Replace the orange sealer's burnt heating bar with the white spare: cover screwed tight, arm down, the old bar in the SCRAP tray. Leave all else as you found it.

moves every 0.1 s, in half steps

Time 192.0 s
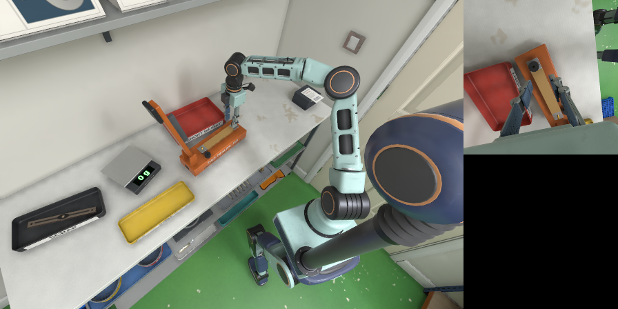C555 R506680421500600500568500427044e584594382

R441496419499392498500e480510505
R443498418499390498500e477514508
R441504417500386500500e472518510
R442508421500390500500e468524511
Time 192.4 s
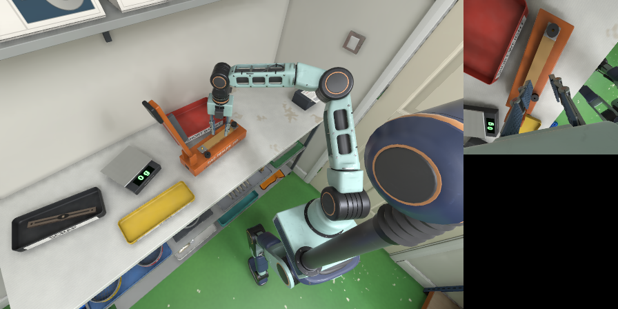C555 R494680403500600500600500502044e579597383

R446508426500398500500e465526510
R453508434500408500500e467524508
R465506449500430500500e472518506
R475504466500454500500e480512503
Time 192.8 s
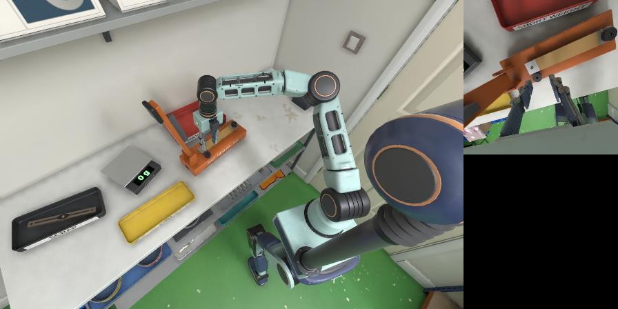C555 R484681388500600501576500565044e572602385

R488502485500478500500e492508503
hold
hold
hold
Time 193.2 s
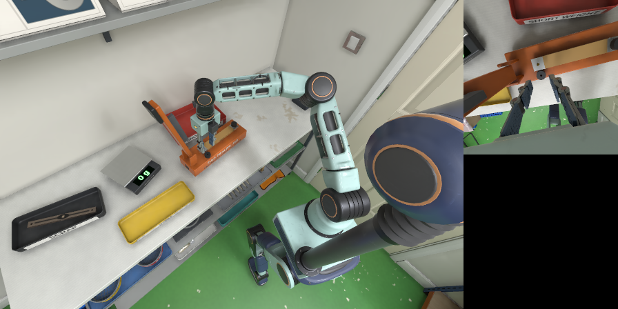C555 R482681386500600501569500572044e570603385

R500518500
R502538499
R502558499
R502566499
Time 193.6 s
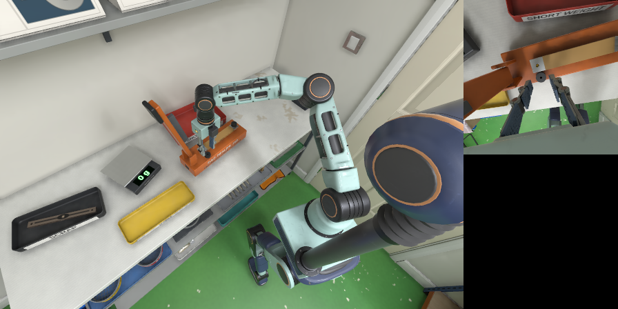C555 R483689386500600501569500572044e570605387

R500556500
R500538500
R500520500
hold
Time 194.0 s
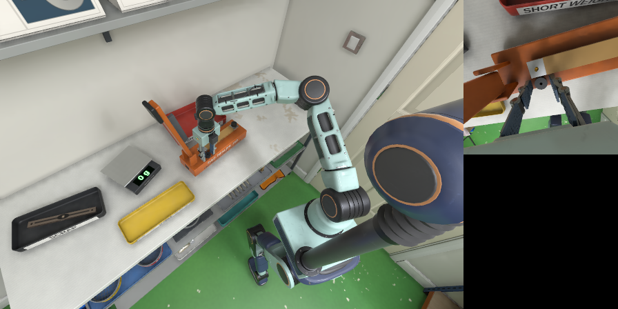C555 R483698386500600501569500572044e569609388

hold
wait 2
R500500500500500500479
hold
hold
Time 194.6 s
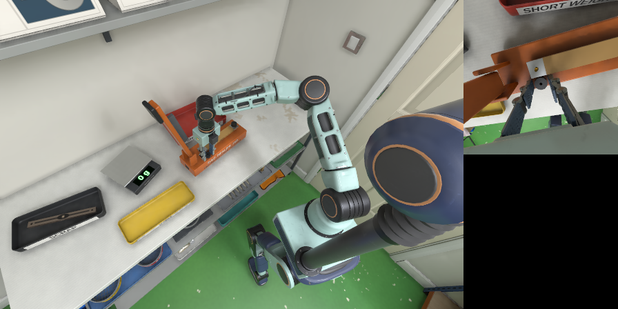C555 R483698386500600501569500572032e569609388

hold
hold
hold
R500498500500500500494
R500488500
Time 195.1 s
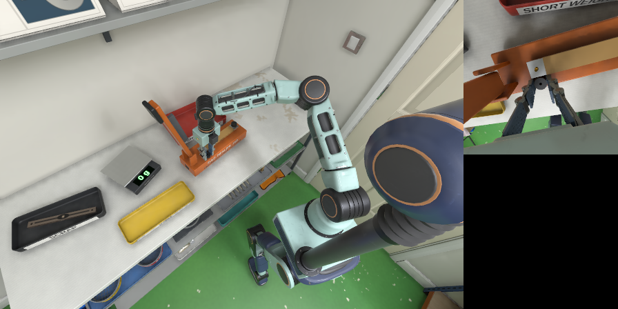C555 R483698386500600501569500572029e569609388

R500476500
R502464499e508492497
R502458499
R501464502
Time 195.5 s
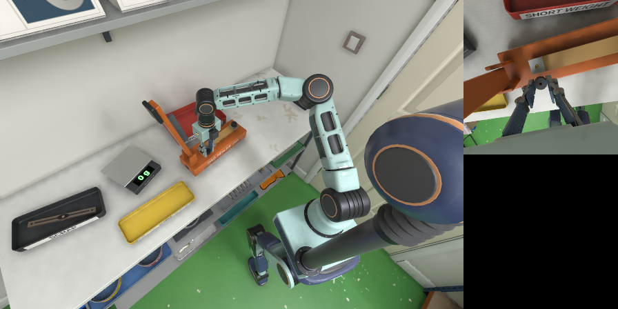C555 R483690386500600501569500572029e570606387

R500474500
R500486500
hold
hold
hold
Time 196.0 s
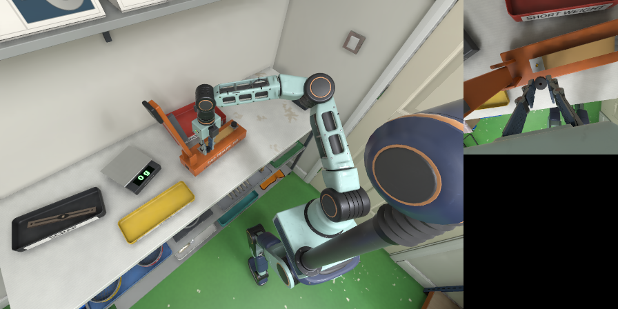C555 R483687386500600500569500572029e571605386

R492502507
R483502517
R478502523
R478502523
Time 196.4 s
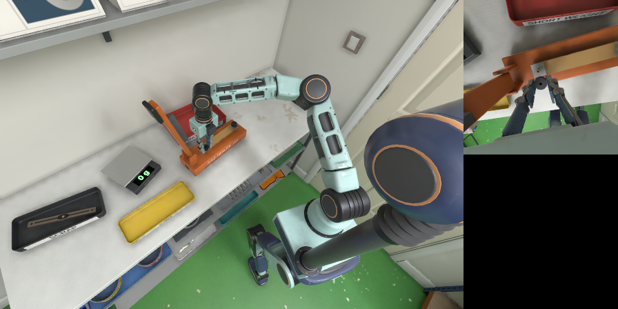C555 R480687389500600500569500572029e567607386

R480502520
R483502517
R489500512
R497500503
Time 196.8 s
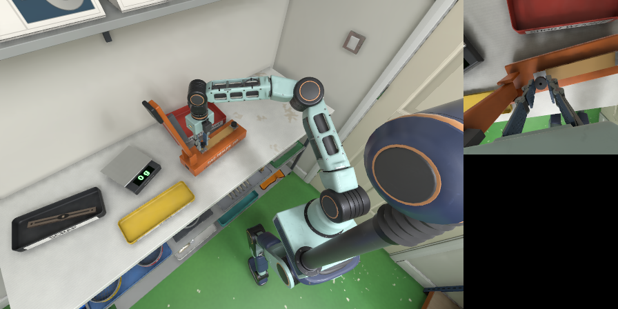C555 R476688392500600500569500572029e564609386

hold
hold
R500500500498500501500
hold
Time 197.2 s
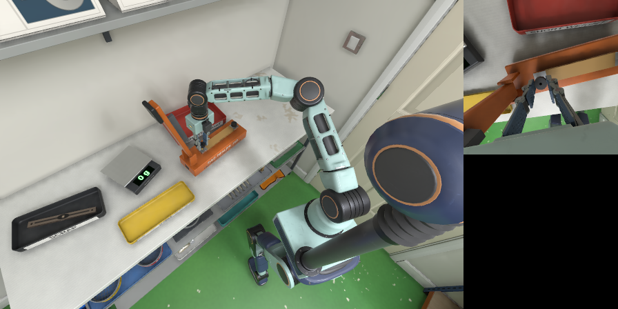C555 R476688392500600500569500572029e564609386

hold
R500502500
R498504501
R498508501
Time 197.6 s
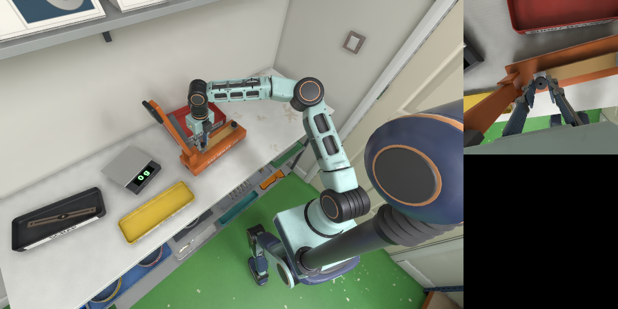C555 R476688392500600500569500572029e564609387

R500510500
R502510499
R500510500
R500512500
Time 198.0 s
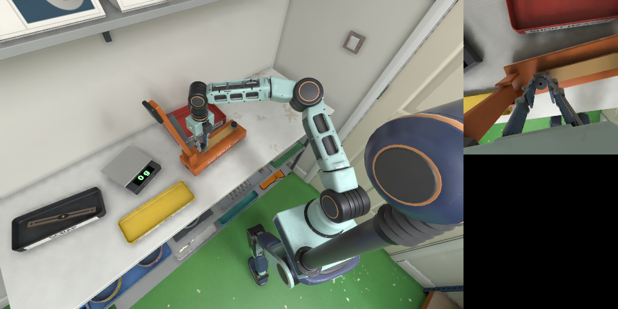C555 R476690392500600500569500572029e564610387

R500510500
hold
hold
R500502500500512500506
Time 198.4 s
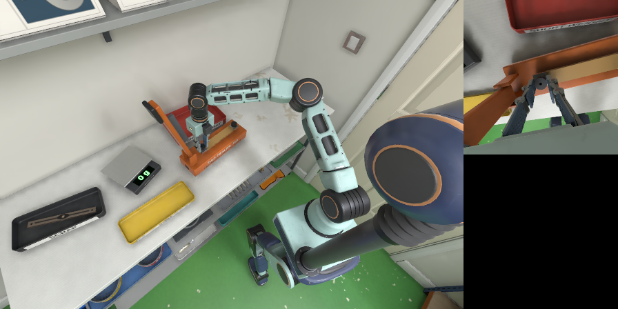C555 R476692392500600500569500572029e564610387

R500502500500530500500
R500502500498562501500e501492496
R500502500498592501500
R500500500498606501500
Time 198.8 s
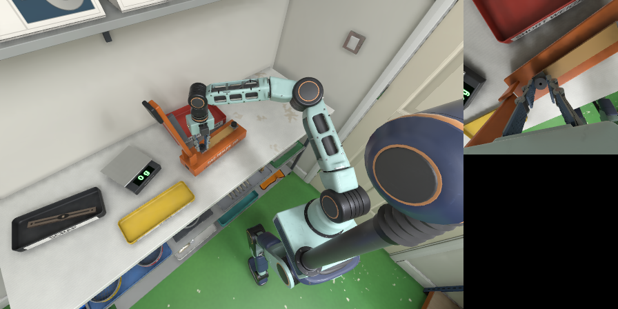C555 R476692392500600499590500545029e563608385

R500500500500608500500e496476482
R500500500500610500500
R500500500498610501500
R502500499498606501500
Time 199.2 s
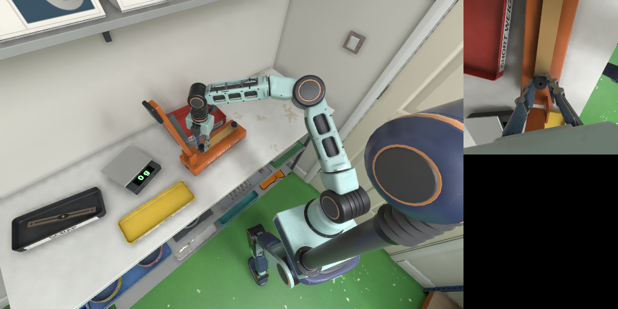C555 R476692392500600500594500465029e562602381

R502500499500608500500e493480481
R502500499500610500500
R502500499498610501500
R502500499497608499500
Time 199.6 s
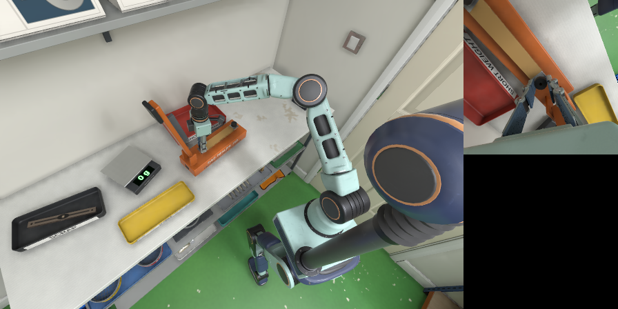C555 R476692393499600500528500404029e560597376

R502500499497608499500
R501500497499608498500e488484477
R501500497499606498500
R501500497498608501500
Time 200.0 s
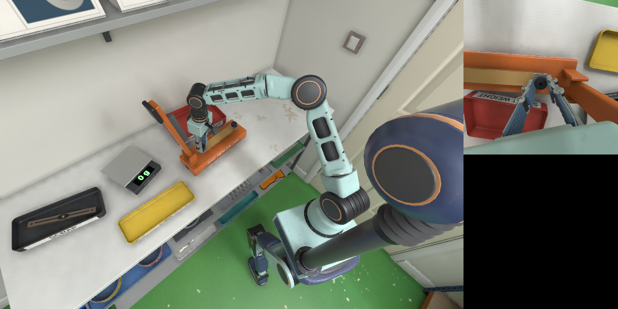C555 R476692393499600500458500409029e558594371

R501500497498610501500
R501500497498610501500
R501500497498602501500
R501500497498562501500e495496491
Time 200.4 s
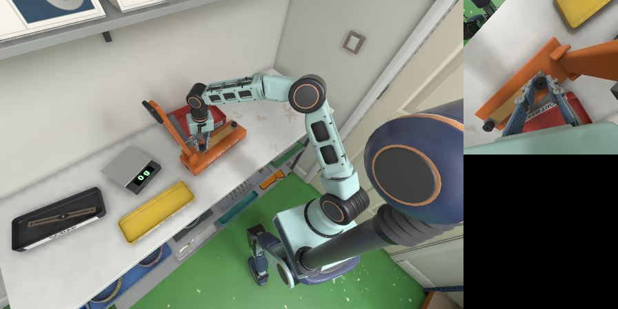C555 R476692393499600500405500468029e555590365

hold
hold
R501500497500500500500
hold
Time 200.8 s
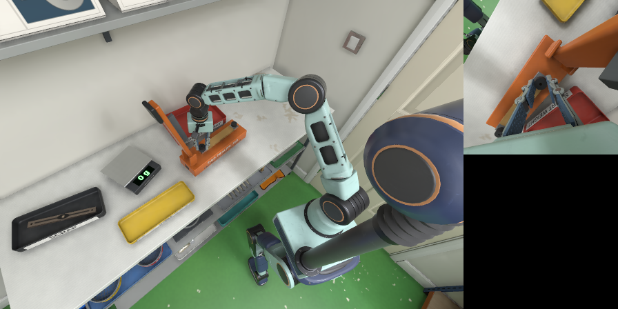C555 R476692393500600500401500487029e555590365

hold
R501500497500486500510
R501500497500470500508
R501500497500436500500
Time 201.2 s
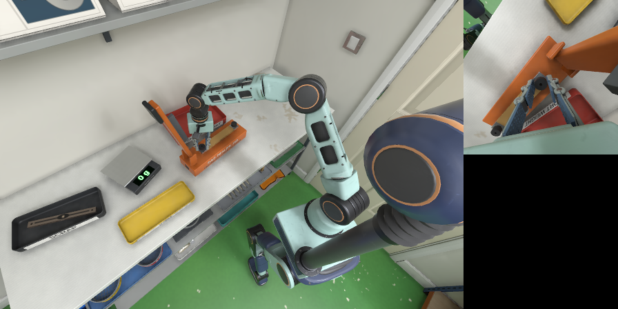C555 R476692393500600500402500481032e555590365

R500500500500406500500
R500500500500392500500
R500500500502390499500e514518529
R500500500502388499500
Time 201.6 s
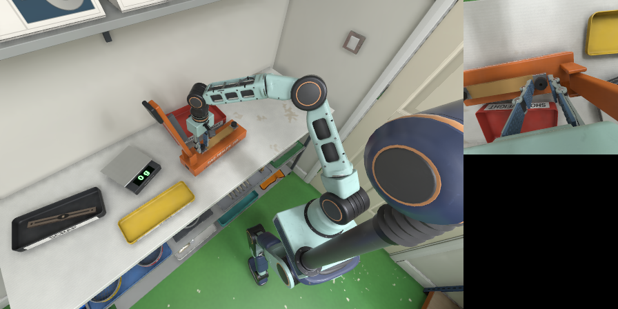C555 R476692392499600500446500416037e558593371

R500500500502390499500
R500500500502392499500
R500500500502392499500e510524528
R498500501500390500500
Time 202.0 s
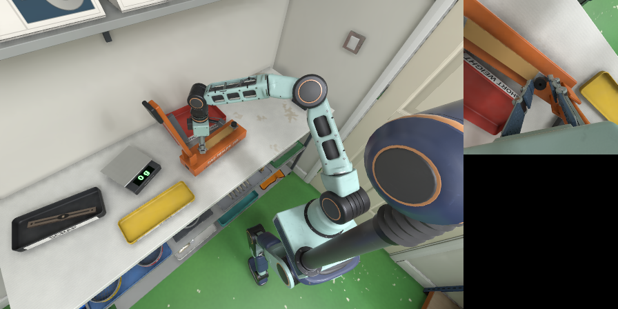C555 R476692392499600500525500403037e560597376

R501500502500390500500
R500500500502388499500
R499500498502392499500
R500500500502390499500e507528525
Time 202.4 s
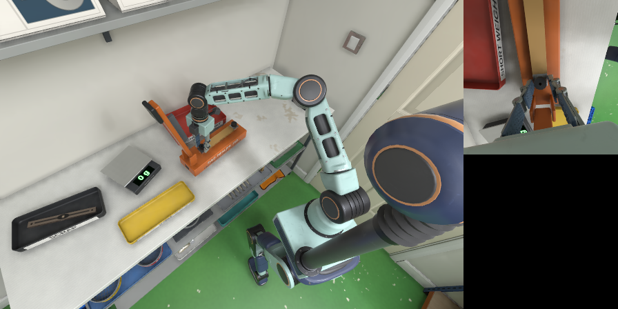C555 R476692392499600500588500453037e562602381

R501500502502388499500
R500500500500392500500
R499500498502390499500
R500500500502390499500e504526518
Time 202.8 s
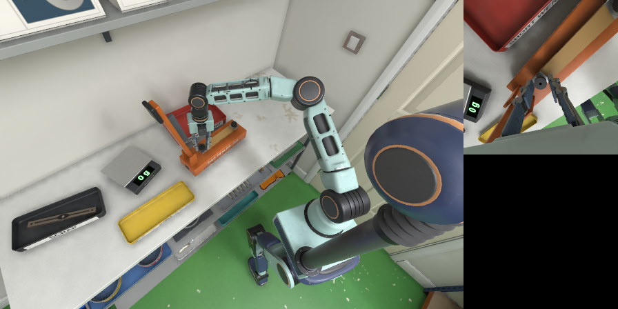C555 R476691392499600500594501535037e564607385

R500500500502400499500
R501500502500436500500
R500500500500476500500
hold
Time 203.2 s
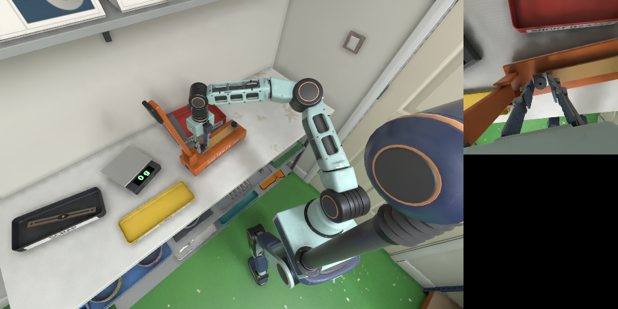C555 R476691392499600500567501575037e564611388

hold
R500500500500512500488
R500502500500530500500
R499502498500562500500e495490493
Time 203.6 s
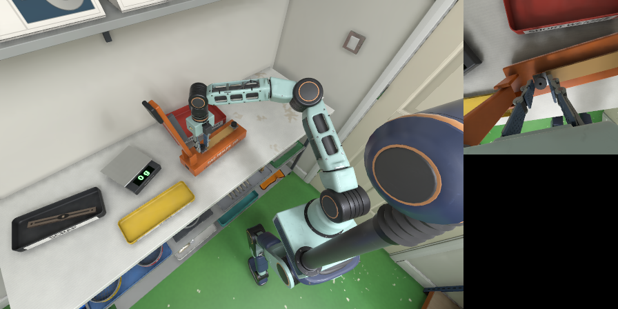C555 R476692392499600500574501568030e564610387

R500500500498592501500
R500500500498606501500
R500500500498612501500e493476481
R500500500498608501500
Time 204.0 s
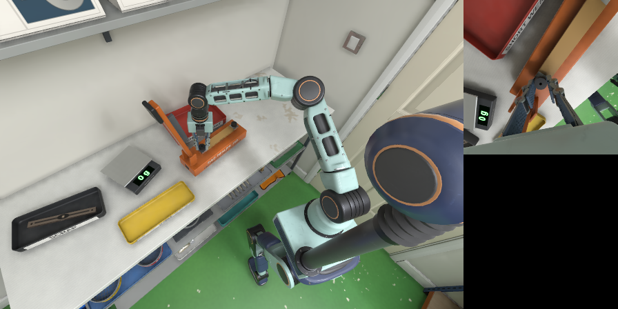C555 R476692392499600500600501498029e563605384

R500502500498608501500
R500502500500610500500e491478480
R502502499499612498500
R502502499497612499500
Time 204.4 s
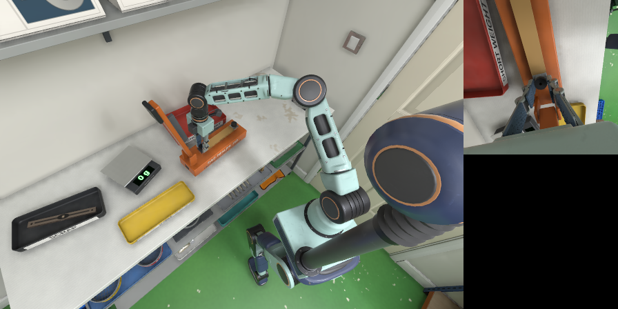C555 R476692393499600500566500425029e561600379

R502502499498610501500
R501502497498608501500e489482481
R501502497497608499500
R501502497497608499500
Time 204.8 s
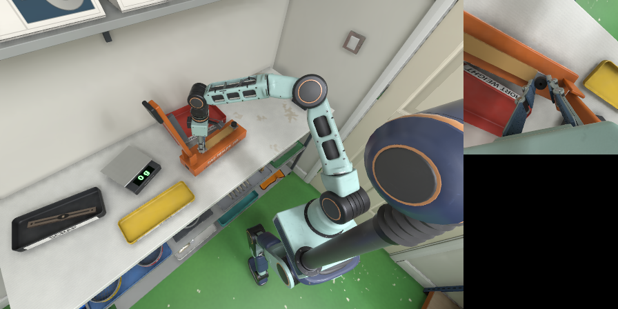C555 R476692393499600500499500400029e559596374

R501502497497608499500
R501502497497610499500e488486479
R501502497498610501500
R501502497498608501500
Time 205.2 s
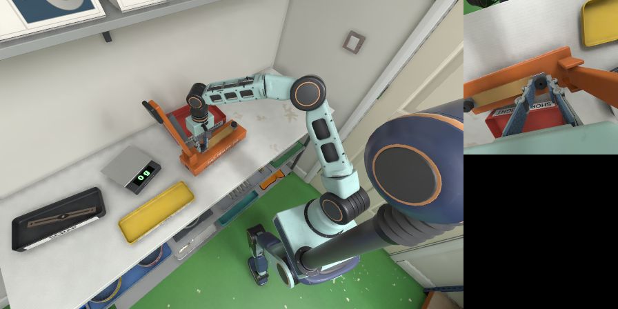C555 R476692393499600500419500441029e556592368

R501502497498602501500
R501502497498566501500
hold
hold
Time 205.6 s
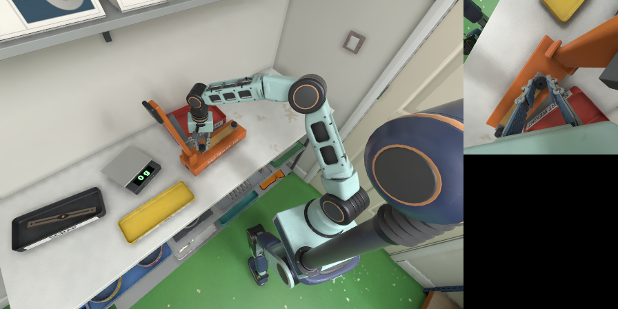C555 R476692393499600500401499487029e554590365

hold
R501502497499488498510
R501502497499470498508
R499500498500436500500e511510519
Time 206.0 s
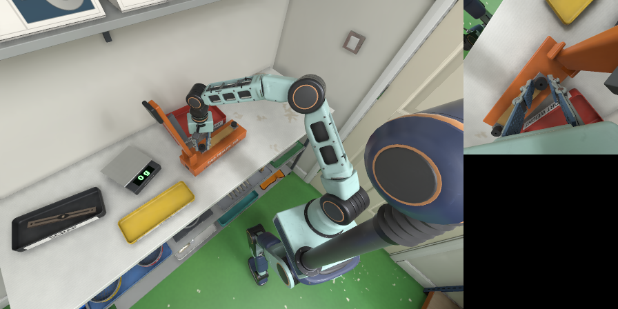C555 R476692392500600500403500477037e554590365

R500500500500406500500
R501500502500392500500
R498500501501390502500
R500500500502390499500e516518528
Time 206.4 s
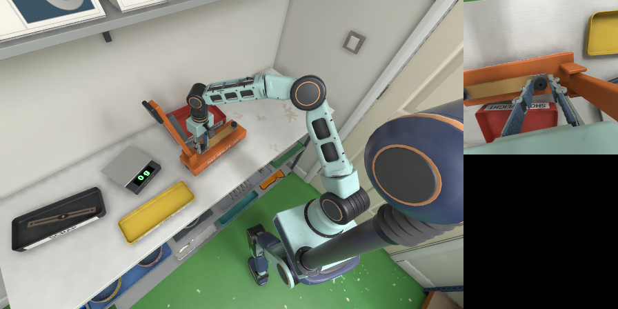C555 R476692392499600499445499416037e557593371

R500500500502390499500
R498500501500392500500
R500500500500390500500
R500500500502392499500
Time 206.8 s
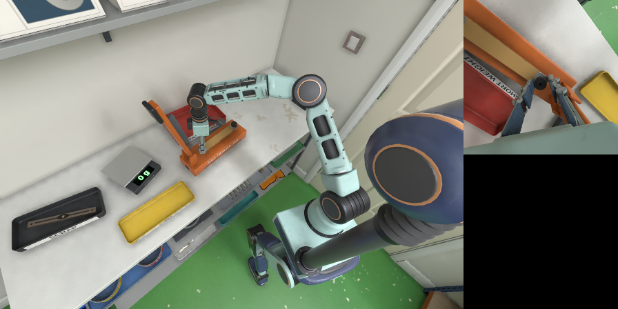C555 R476692392500600499525500403037e560598376

R502500499502390499500e511524526
R500500500502392499500
R501502502500392500500
R500500500500392500500
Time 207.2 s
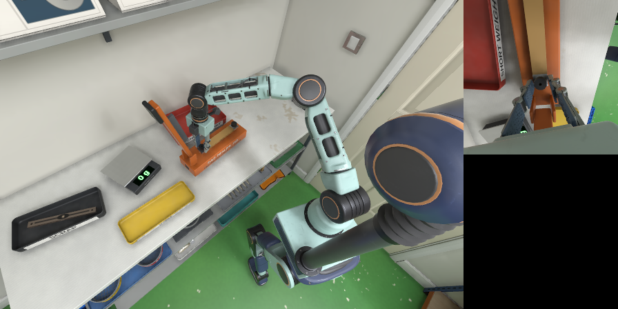C555 R476692392500600500588500453037e562603381

R500500500502388499500e508528523
R500500500502390499500
R500500500502392499500
R500500500500390500500
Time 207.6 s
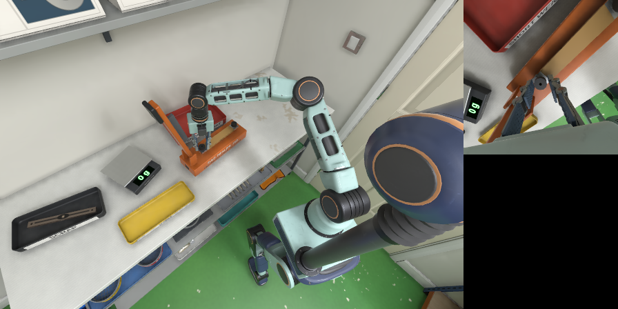C555 R476692393500600500594500534037e564608386

R500500500500398500500e504528518
R501500502502438499500
R500500500502476499500
R499500498500496500500
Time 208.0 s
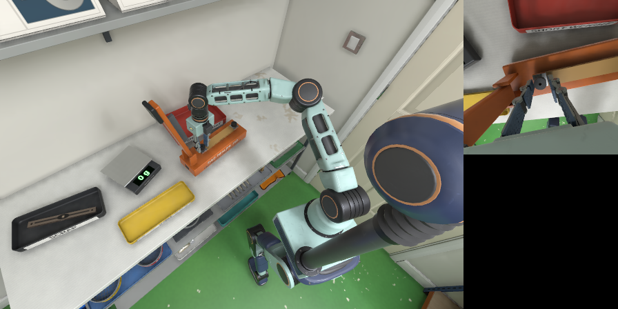C555 R476692393500600500566500575037e564611388

hold
R500500500500502500488
R499500498500512500500
R499500498500528500500
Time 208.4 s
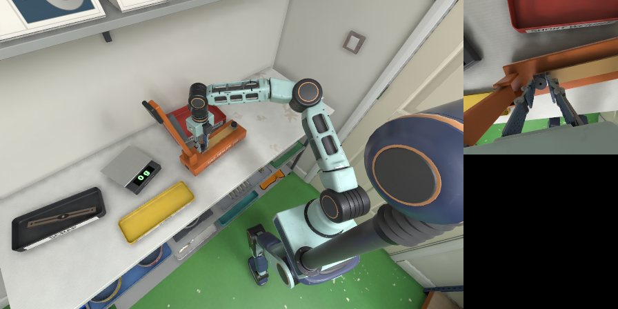C555 R476692392500600500569500572029e564611388

R500502500498562501500
R500502500498594501500e496482489
R500502500498608501500
R500502500498608501500
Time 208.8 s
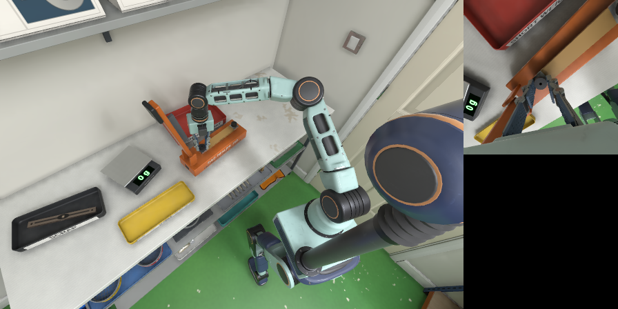C555 R476692392499600500598501519029e563607385

R500502500500610500500e493478481
R500502500500610500500
R500502500498608501500
R502502499498608501500
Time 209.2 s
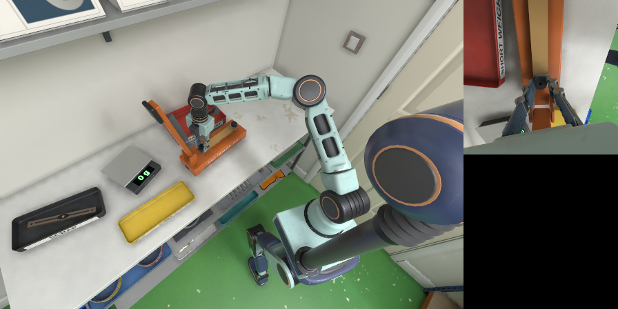C555 R476692392499600500580500440029e562602380

R502502499498610501500e491478480
R502502499497612499500
R502502499497610499500
R501502497499610498500e488482477
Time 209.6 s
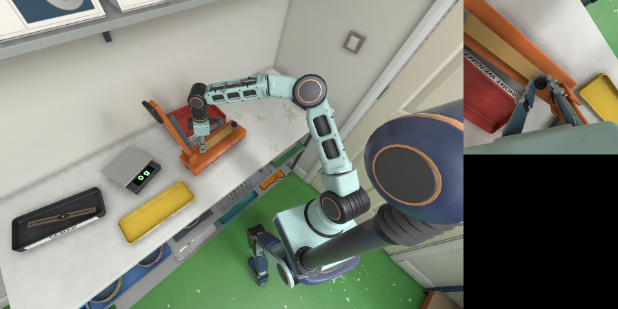C555 R476692393499600500509500400029e560597375

R501502497499608498500
R501502497497608499500
R501502497498610501500
R501502497498612501500
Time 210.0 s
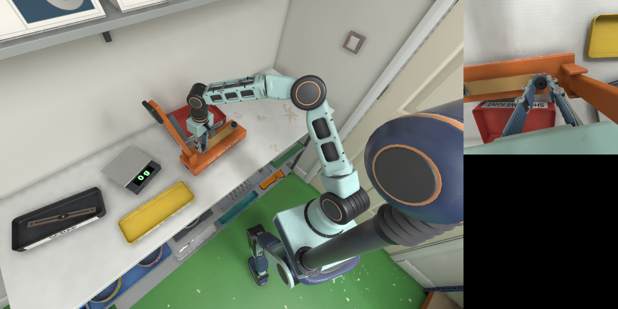C555 R476692393499600500433499426029e557593370

R501502497497608499500e488490479
R501502497497602499500
R501502497498564501500
R501502497500522500500
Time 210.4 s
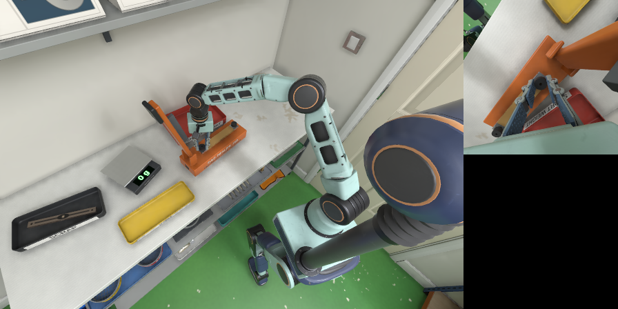C555 R476692393499600500401499485029e555590365

hold
hold
R501502497499488498510
R501502497500470500508
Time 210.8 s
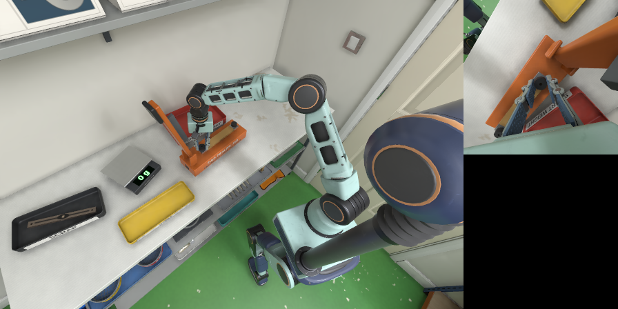C555 R476692393500600500401500484030e555591365

R501502497500436500500
R501500502502406499500
R498500501502390499500e513518531
R500498500500390500500
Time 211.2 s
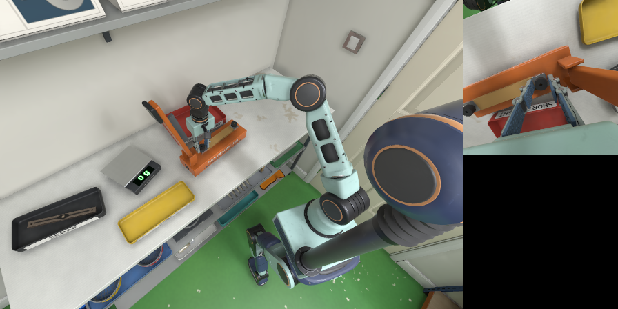C555 R476692392500600500430500429037e557593370

R501500502500390500500
R500500500502390499500
R497500499502390499500
R500500500502392499500e512524528
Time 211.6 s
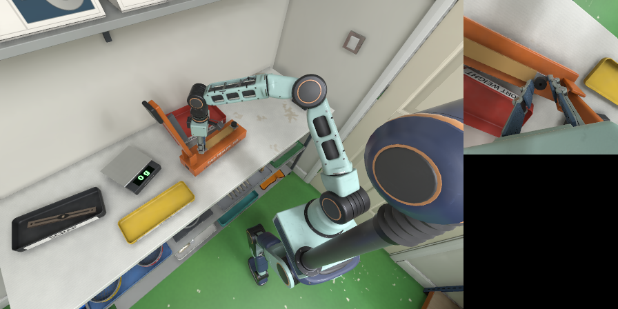C555 R476692392500600500505500400037e559596375

R501500502502390499500
R500500500500390500500
R500500500500392500500
R500500500502392499500e508526523
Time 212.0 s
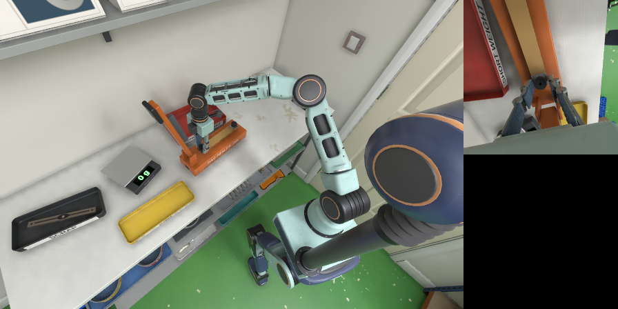C555 R476692392499600499578500437037e562601380

R500500500502392499500
R500500500502392499500
R500500500502392499500
R500502500502388499500e505528521
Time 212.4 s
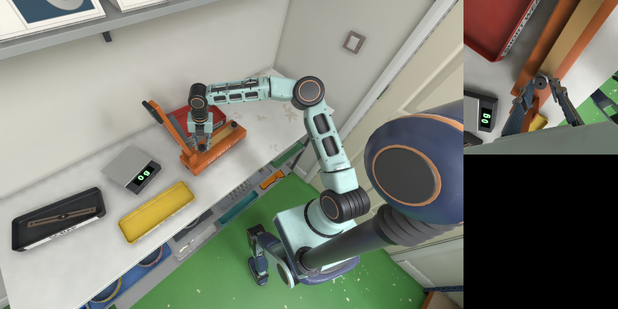C555 R476692392500600500599500514037e563606384

R500502500500390500500
R500500500500400500500
R500500500502438499500
R500500500502476499500
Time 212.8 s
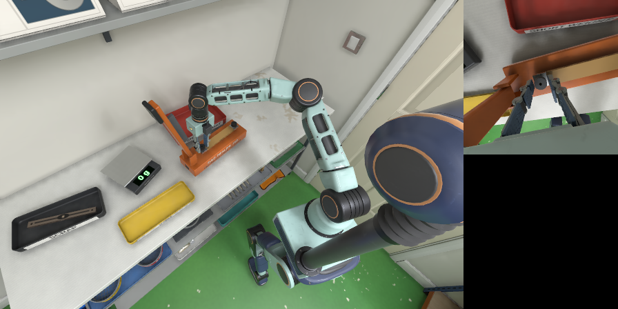C555 R476692393500600500568500574037e564611388

hold
hold
R500500500498512501488
R500500500498528501500e500500500
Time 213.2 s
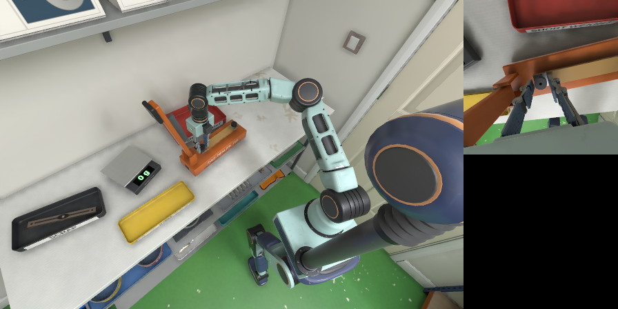C555 R476692392500600500569501572035e564611388

R500500500500562500500
R500500500500594500500
R500500500500608500500e495478485
R500500500498608501500
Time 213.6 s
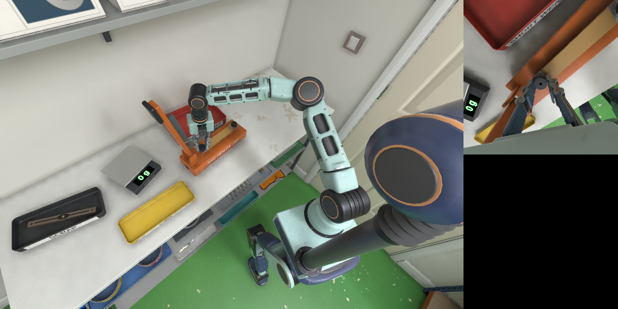C555 R476692392500600500598500519029e563607385

R500500500498610501500
R500500500498612501500
R500500500500610500500e493478479
R502500499500610500500
